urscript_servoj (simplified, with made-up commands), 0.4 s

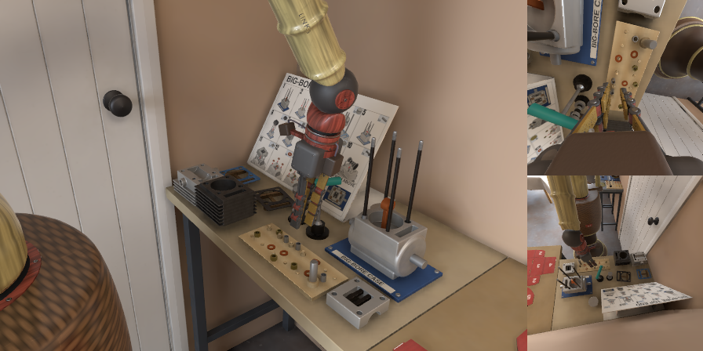R joints 16 28 36 84 19 37 62, 596 -105 98, 1 19 -98, -100 5 0, 20. Torso joints 265. Base. Camera -58 -507 562, 71 54 -44, 61 -79 0
servoj([0.2773, 0.4821, 0.6215, 1.4661, 0.3242, 0.6398, 1.0769])
rq_move(215)
set_torso([0.265])
set_base([0.000, 0.000, 0.0000])

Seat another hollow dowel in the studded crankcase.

servoj([0.2783, 0.5208, 0.6584, 1.4739, 0.4076, 0.5056, 1.2686])
set_base([0.000, 0.000, -0.0001])
